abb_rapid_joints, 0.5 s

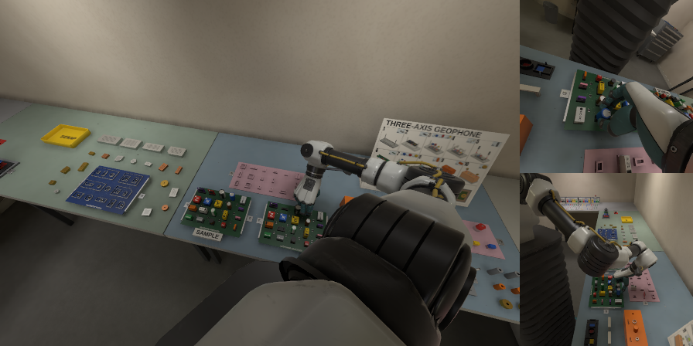R joints -18 62 95 97 -91 -102, 197 -435 55, -17 -1 -98, -26 97 3, 15, tips 15 32 125, 24 61 125, 7 62 125, -10 43 56, -22 41 51. Torso joints 445. Base. Head -41 52. Camera 47 -56 737, 47 -41 -79, -66 -75 0
MoveAbsJ [-18.3,61.8,95.2,96.6,-91.5,-101.7], vmax, fine, tool0;
g_MoveTo 14.7;
Set_thumb [14.9,31.5,124.6];
Set_index [23.9,60.6,125.4];
Set_middle [6.6,61.9,125.2];
Set_ring [-9.9,43.5,55.7];
Set_little [-21.8,41.4,51.2];
Set_torso [444.7];
Set_base [0.0,0.0,0.0];
Set_head [-41.3,51.5];

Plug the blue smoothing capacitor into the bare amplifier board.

MoveAbsJ [-18.1,60.6,93.6,96.2,-90.4,-101.2], vmax, fine, tool0;
g_MoveTo 0.0;
Set_thumb [17.3,43.5,121.0];
Set_index [22.5,53.5,123.1];
Set_middle [6.4,57.3,123.5];
Set_ring [-10.1,42.9,55.8];
Set_little [-21.2,41.0,51.6];
Set_base [-0.1,-0.1,0.0];
